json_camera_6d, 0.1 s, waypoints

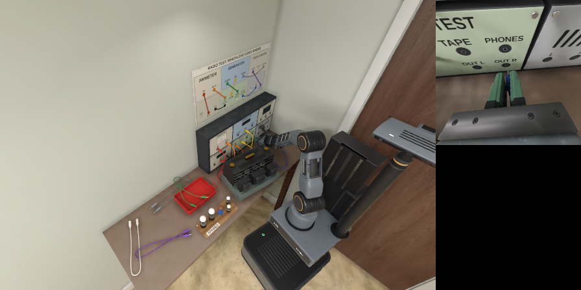R 268 -32 1465, -54 -6 84, 70 -59 41, 11. Base. Camera 1039, 1 -73 -68
{"arm": {"position": [0.268, -0.032, 1.465], "rotation": [-0.470, -0.806, -0.359, 0.699, -0.589, 0.406], "gripper": 0.011}, "base": [0.000, 0.000, 0.000]}

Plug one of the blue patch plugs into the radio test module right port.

{"arm": {"position": [0.266, -0.032, 1.464], "rotation": [-0.454, -0.818, -0.354, 0.711, -0.572, 0.410], "gripper": 0.000}, "base": [0.000, 0.000, 0.001]}
